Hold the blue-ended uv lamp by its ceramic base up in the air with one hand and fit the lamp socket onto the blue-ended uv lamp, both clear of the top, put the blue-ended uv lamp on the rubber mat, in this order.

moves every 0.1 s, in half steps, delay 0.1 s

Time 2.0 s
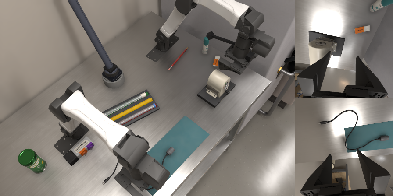C557 R468719312498600503562499579075 L562720427499600501563500578075

hold
R497500503500498500500 L498492499499500497500
R495500509498494499496 L496478499496500494493
R487502519498486499500 L494458494492502491500
R482502530497480501496 L490444486490508486497
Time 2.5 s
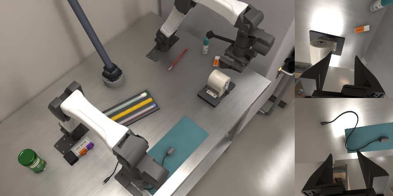C557 R467720314498600502560500580071 L562718427500600499563501577068

R477502539497474501500 L481442468491516484500
R476502540497472501497 L472448453490526486500
R477504543497472501500 L463462439494534487500
R480506542497472501497 L463478435496536488496
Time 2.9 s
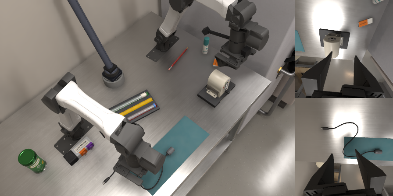C557 R462721322496600501543501590064 L556708417509599491575499566065

R477506543497472501500 L460486432496538488500
R477504543497472503496 L458490431495540490500
R477502543497472503500 L454494430497540491500
R477502543497472501497 L453496427497540491496
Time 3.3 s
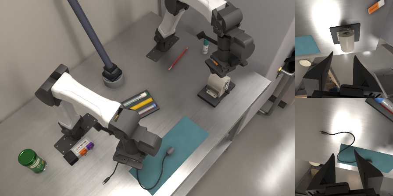C557 R459722330495600499527502596057 L549705406513598485588496547061

R477504543497472501500 L453500427495540490500
R479506544499474502497 L456500429495540490500
R481506544499474502500 L454502428495540490500
R482504542499474502497 L453504427495540490495
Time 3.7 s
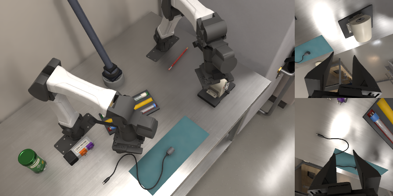C557 R454723339494600498508503600051 L539705392514597478597491522057

R484504543499474502500 L451510427494540492500
R482504542499474502496 L453516427494540492500
R481504544499474502500 L453522427494540492500
R481504544499476502500 L449526424494542492497
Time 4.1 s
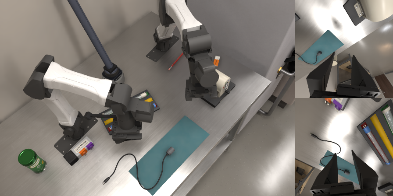C557 R451724348493600497490502600044 L529707378512595471599486496052

R481506544499476502500 L447528423492542491500
R479506544499476504500 L446532423492540493500
R480506542499478504500 L443534424494540494500
R479508539499478502497 L444536422494540494500
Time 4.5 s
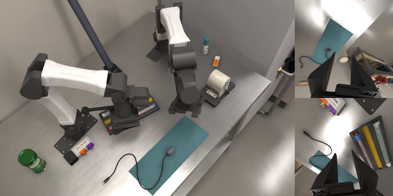C557 R448725357491600496474502596044 L519713363508593463593480470049

R477508537501478503500 L441542423494542494500
R481506538501478503500 L439548423494542494500
R487508538502480501500 L440552427493538496500
R489516539502482501500 L444554435495536496500
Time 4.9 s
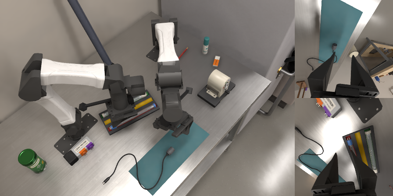C557 R444727365491599495457500590041 L506722346501590457579473444049

R491528528502488501500 L454556453499528497500
R494540519500492500500 L468560470503520497500
R497542509 L480554485505510497500
R499532504 L489542494506504500500
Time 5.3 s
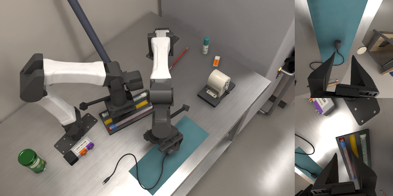C557 R443732369491599495451500587041 L500732340497590457570471434049

R499520502 L494526498
L494512498502502501500
hold
hold
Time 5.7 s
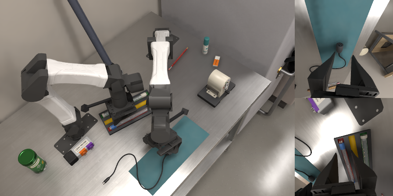C557 R443735369491599495451500587041 L500735340496591459569473433049

hold
R495512496503496505497 L492508497500498506496
R492520491504492508500 L489514496499496510489
R491532491504490508495 L484528499499496510500
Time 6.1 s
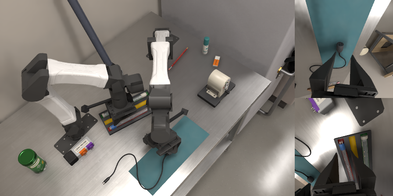C557 R442736369490599495450499586038 L499735339495591458571474434038

R492538491503490505494 L484542503499496508497
R494534494 L489530503498496506500
R496524499 L499512497
R499514502
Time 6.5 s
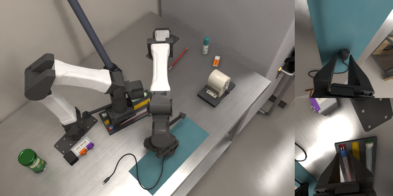C557 R441742367487599495445497584032 L497743340492591459574478436035

hold
L496494494
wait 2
R499504502502500501468 L499494496495500503465
L497494495
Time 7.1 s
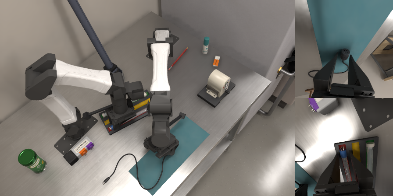C557 R441743367487599496445496584031 L498744340492591459574478436034

hold
hold
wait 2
R500490500 L499486496
R502476501 L499470496
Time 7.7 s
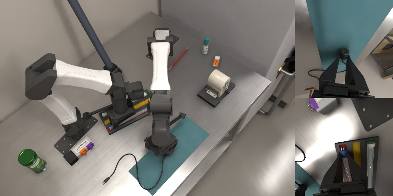C557 R441743367487599496445496584018 L498743340492590458574477436020

R504456501 L496456494
R506442500501498496500 L495454496499498504500
R511438497499492489500 L496452499498494512500
R517444493497488484500 L489456501496488520500
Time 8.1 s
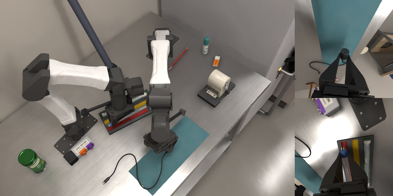C557 R441735367487599495444497583018 L497734339491589456575477438020

R525454489496484480500 L491472501496484526500
R531462489496482475500 L492482499496480532500
R534466488494480473500 L492480499494478536500
R532466487492478474500 L493470496492478535500
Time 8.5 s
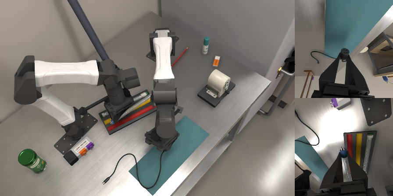C557 R446727365502600493436507576018 L495730339479586453584491447020

R532468487492478474500 L491464495492478535500
R531472489494480475500 L492466493492480535500
R534472488494480473500 L491470495494480536500
R534470486493480470500 L492474497496480537500
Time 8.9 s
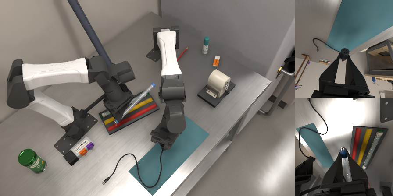C557 R452722362519598490428521566018 L494726338467578447591512460020

R532474485493478470500 L494476498498480537500
R528476486494478473500 L495476496499480535500
R530480487494478473500 L496472494498482537500
R532478485494478473500 L494468494498482537500
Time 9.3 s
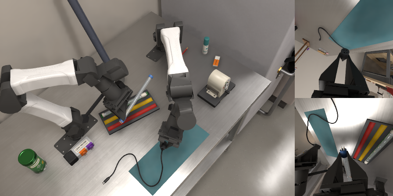C557 R458717360538592491424537554018 L492723338456569442590534473020

R532478487493478470500 L496468494500482538500
R530476487493478470500 L496468494500484538500
R527478488495478471500 L496470494500484538500
R528478486496478469500 L497470495503484537500
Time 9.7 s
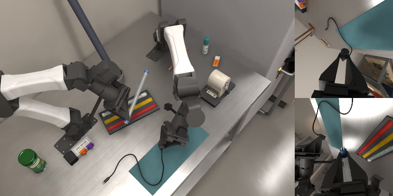C557 R463713358556583495425553540018 L491719337447557438580557484020

R527480488496478469500 L500470494503486537500
R527480488496478469500 L501468492502486539500
R529480489496478467500 L500468494502486539500
R530480487495476465500 L500468494502488539500
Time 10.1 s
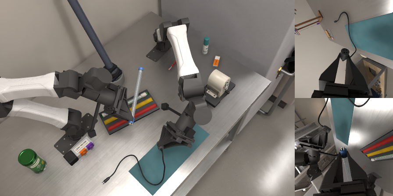C557 R468710355571570503432568528018 L491715336440545433564577495020

R530478487495476465500 L500470494503490537500
R528478486495476465500 L501472492504490539500
R527478488496474463500 L503474492504490537500
R525482489494474462500 L505476491504492537500
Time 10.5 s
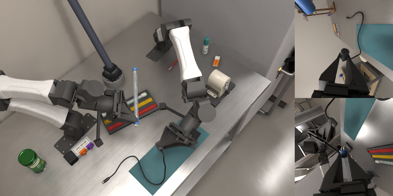C557 R474707353584553514446582516018 L491712334436532430541591503020

R523486489495476465500 L505478491505492535500
R523488487495476465500 L505482491505494535500
R522486486496474463500 L504486493506494534500
R517486487496474463500 L505488491506496532500
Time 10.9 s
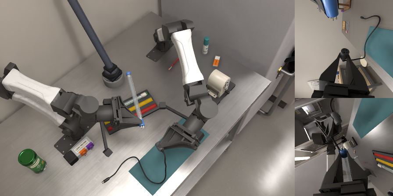C557 R479704350591530529468594505018 L492706332434517427516598508020

R515488488495476465500 L505488491505496529500
R513494487496480469500 L504488495504498527500
R511498485497484478500 L497484508502498520500
R509496484496488486500 L491480516499498510500
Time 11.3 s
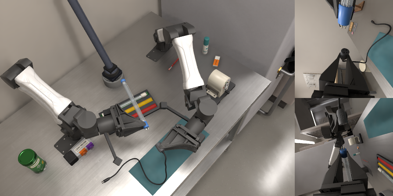C557 R482703347591513540486599499018 L492703331433507426499599511020

R507494485497494491500 L494484517
R504494489 L496486513499500502500
R503494492499498497500 L497484508497500501500
L499484504
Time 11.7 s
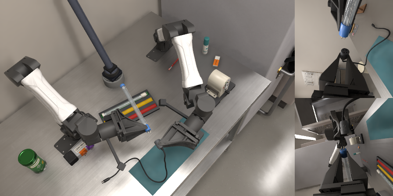C557 R483703344590509543491600498018 L490703333433506426495599513020

hold
hold
hold
L494482506496502501500
L488480511494502500500
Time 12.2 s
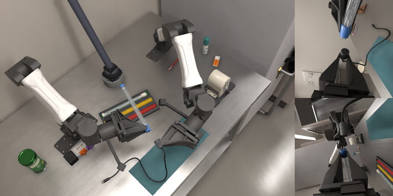C557 R483703344590509543491600498018 L490703334433506426495599512020

L483478513492504499500
L479476518492506499500
L477476518491506501500
L477478518
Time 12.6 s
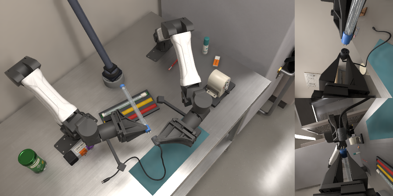C557 R483703344590509543491600498018 L487700336431503427496600509020

L483482513494504500500
L488482511
L494484506496502501500
hold
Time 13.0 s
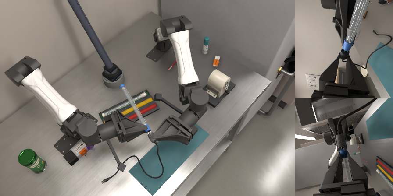C557 R483703344590509543491600498018 L485699338430502428495600507020

L494488504
hold
hold
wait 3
L494490504498500499500
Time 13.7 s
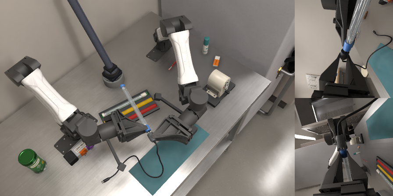C557 R483703344590509543491600498018 L485699338430501429495600507020

L493490508
R503494497499502497500 L490492511498504499500
R503496492498504499500 L484490516497508501500
R504496482496510499500 L478488520497512501500
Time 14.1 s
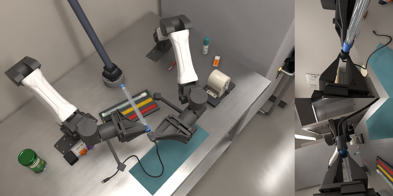C557 R483703344590509543491600498018 L484699339430501428495600507020

R506494477496512499500 L475488525498516499500
R505494472 L473488525
R504494474494512498500
hold
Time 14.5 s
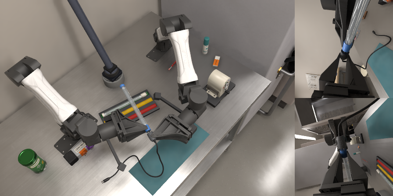C557 R483703344590509542490600498018 L484699339430501428495600507020

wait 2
R506492451494526500500 L451484545496532501500
R506490426490538499500 L431482568496546501500
R506490401487552500500 L415482590496560501500
R503492372485568501500 L398484616497574501500
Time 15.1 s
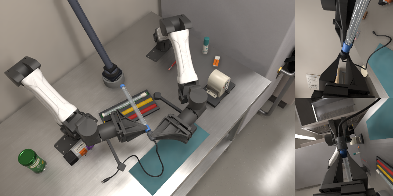C557 R483703343590509542491600498018 L484699339429501429495600506020

R496490343482582503500 L382484644498590499500
R489486317480596504500 L368482669498604499500
R485484305480602504500 L362482680498612499500
R485486299480604504500 L364484680498614499500
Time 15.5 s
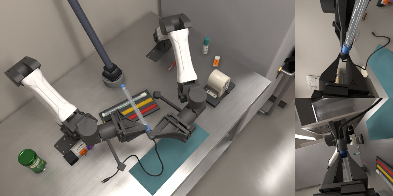C557 R483703343591510540490600497018 L482698341428500431495600505020

R489488313480596502500 L373490666501606498500
R490486334482586503500 L384496645501594498500
R496484360483572501500 L399496618500580500500
R502490387487558502500 L414494594499564502500
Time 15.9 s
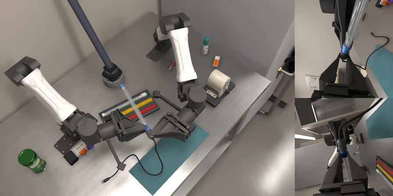C557 R483703343591510541490599498018 L482698341428501431495600506020

R505496415491544501500 L433496568501548503500
R506498443496528501500 L455498546501532503500
R505498472498514499500 L477498524501516503500
R502496501502500501500 L501500504501502503500
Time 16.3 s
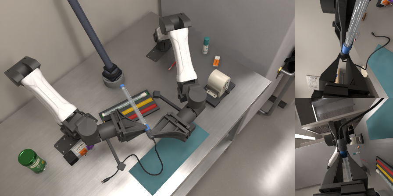C557 R483703344590510542491600497018 L483699341429502430496600506020

R497496522504488499500 L522502486501488503500
R494496538504480499500 L539504473501478503500
R493496540504480499500 L537504472501476503500
L535504472
hold
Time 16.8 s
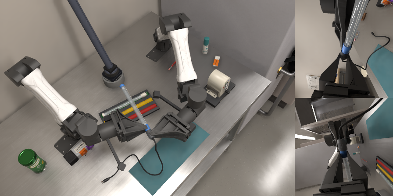C557 R483703345589510544490599498018 L485699340431502428496600507020

L535502470
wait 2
R499492523503488497500 L520494479499486502500
R501492509501494496500 L506490489497492501518
R502492501499498497500 L497490497497498501500
R501494496498502499500 L497492501497500501512
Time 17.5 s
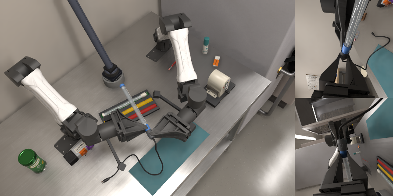C557 R483702345589509544491600499018 L484699340430501429495600506029

L504492508
R501488498 L514494515
R503488499497500497500 L520494528
R503490499496502501500 L530492535
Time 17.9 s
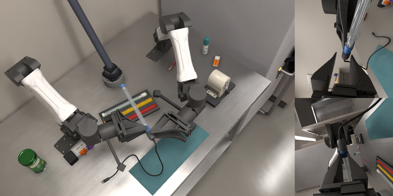C557 R483703344590510543489599499018 L485698342430501429495600506041

R501498490497508509500 L529490533501500498500
R501504485498512518500 L520488523
R502510482499516527500 L511486516501500498500
R502512482499520529500 L508486513501500498500
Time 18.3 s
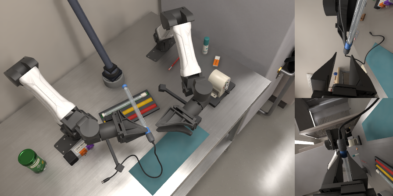C557 R483705343591517538481598500018 L490698347430502428496600507041

R500514481498520531500 L508488513
R500518481500520532500 L508490513501502498500
R501516479500520532500 L508490513
R503514480500520532500 L508490513503500497500
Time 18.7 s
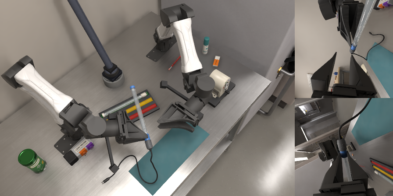C557 R482711339588541525456590506018 L492696349430503429497600507041

R499514477500520532500 L508488513
R497514476500520532500 L508488515
R495516477500520532500 L508492513
R499516478500520532500 L508494513501502498500
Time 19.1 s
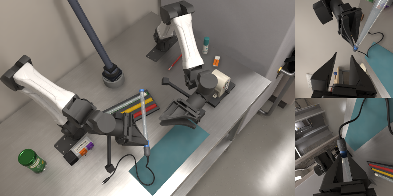C557 R481715335578561514438577515018 L493694352430505429498600509041

R499514477500520532500 L508492513
R499514477500520532500 L508490513501500498500
R499516477500520532500 L509490511501500498500
R499518477500520532500 L508490513
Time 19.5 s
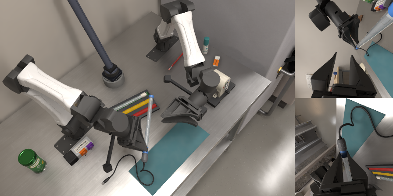C557 R480719331565576506426563523018 L495694353430506429499600510041

R499518477503520530500 L508492513
R499516478503522530500 L506492513
R501516479500522532500 L506492513501500498500
R502518482500520532500 L508492515
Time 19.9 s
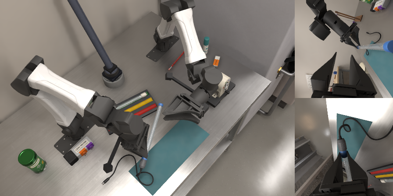C557 R479723327547588499418544535018 L496693355430507429499599510041

R498518480502520532500 L509492516501502498500
R494518479502520532500 L508492513
R495516477502522532500 L506492513
R496518480502522532500 L506490513
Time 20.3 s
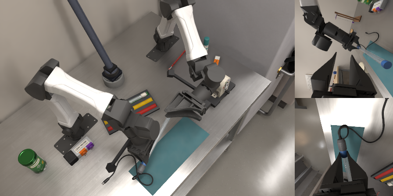C557 R478727322522597495416521549018 L498692357429508430500599511041

R496516480501520534500 L506490515
R494518479501520534500 L508492515
R501520485501518530500 L506496513
R507526498501514523500 L505498510
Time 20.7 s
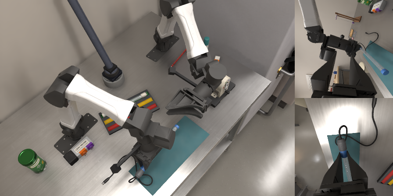C557 R477730319501600495420504560018 L499691359429508430500599511041

R516534508499510515500 L501498509
R527540522500504506500
R529542527 L501496504
R526540523
